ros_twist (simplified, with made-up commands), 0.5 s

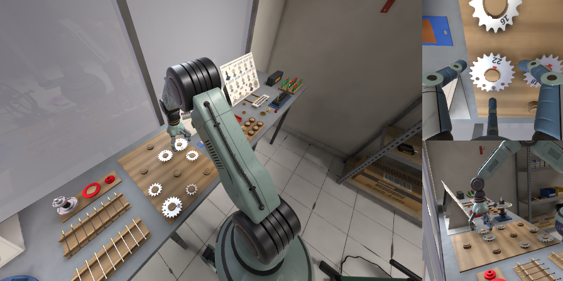R 519 -165 39, 0 0 -100, 54 84 0, 102, tips 0 -59 147, 51 29 146, -51 29 146. Base. Camera 22 149 673, 42 -52 -74, -77 -63 0

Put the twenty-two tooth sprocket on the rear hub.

twist: {linear: {x: 0.001, y: -0.001, z: -0.035}, angular: {x: 0.00, y: 0.00, z: 0.00}}
gripper: {position: 0.102}
thumb: {thumb_x: 0.000, thumb_y: 0.000, thumb_z: 0.000}
index: {index_x: 0.000, index_y: 0.000, index_z: 0.000}
middle: {middle_x: 0.000, middle_y: 0.000, middle_z: 0.000}
cmd_vel: {linear: {x: 0.000, y: 0.000}, angular: {z: 0.000}}
